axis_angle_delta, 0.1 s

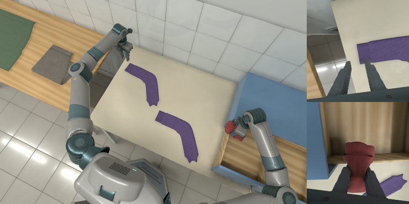R 625 -298 167, 0 0 -100, -100 1 0, 30. L 700 552 113, 0 0 -100, 9 -100 0, 36. Base. Camera 121 -89 1264, 33 23 -92, 57 -82 0

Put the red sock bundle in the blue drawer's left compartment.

right position: -2.1 -7.8 0.0; rotation: 0.00 0.01 1.00 6.5; gripper: 2.9
left position: 0.0 0.0 0.0
base: 0.0 0.0 0.0
